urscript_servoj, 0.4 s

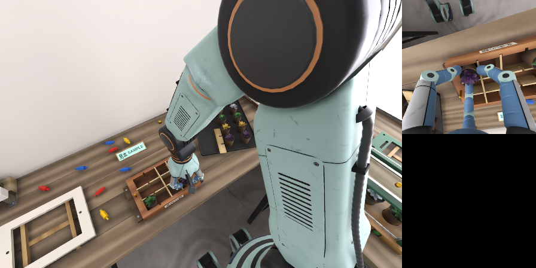R joints -11 11 133 -4 26 -33, 312 67 51, -1 0 -100, 67 74 0, 32, tips 0 -24 147, 21 13 147, -20 12 146. Torso joints 236. Base. Camera 39 170 657, 53 -33 -78, -52 -85 0
servoj([-0.1936, 0.1972, 2.3259, -0.0615, 0.4606, -0.5842])
rq_move(197)
set_thumb([0.000, -0.024, 0.147])
set_index([0.021, 0.013, 0.147])
set_middle([-0.020, 0.012, 0.146])
set_torso([0.236])
set_base([0.000, 0.000, 0.0000])

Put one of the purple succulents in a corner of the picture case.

servoj([-0.1930, 0.1967, 2.3262, -0.0602, 0.4605, -0.5856])
rq_move(179)
set_thumb([0.000, -0.030, 0.147])
set_index([0.026, 0.015, 0.147])
set_middle([-0.025, 0.015, 0.147])
